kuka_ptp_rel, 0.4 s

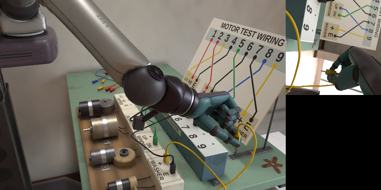R joints 81 71 26 64 -121 -40 -3, 480 -577 177, 55 -59 -59, 73 68 0, 0, tips 15 37 123, 17 57 125, 7 45 63, -10 43 56, -22 42 51. Torso joints 799. Base. Camera 148 -930 489, 30 85 -43, 94 -33 0

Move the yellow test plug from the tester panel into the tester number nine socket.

PTP_REL {A1 2.24, A2 0.27, A3 6.54, A4 11.07, A5 2.59, A6 6.44, A7 -10.72}
